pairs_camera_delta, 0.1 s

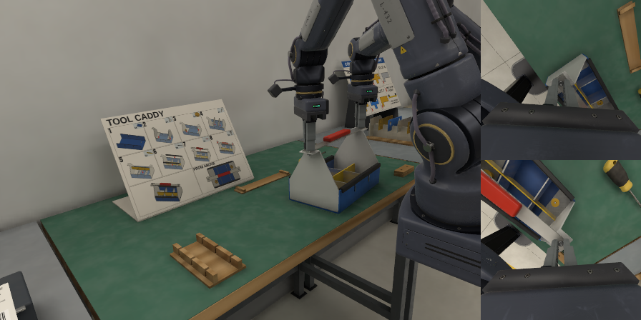R 377 -115 1036, 7 95 30, -7 -30 95, 9. L 175 -38 833, 7 95 30, -11 -29 95, 9. Base. Camera 1253, -6 -95 -30

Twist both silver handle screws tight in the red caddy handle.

R: position x=+0 y=+0 z=+0 rotation rx=+0.0 ry=+0.0 rz=-0.1 grip=+14 | L: position x=+0 y=+0 z=+1 rotation rx=+0.5 ry=+0.0 rz=+0.1 grip=+15 | base forward=+0 left=+0 turn_left=+0.0
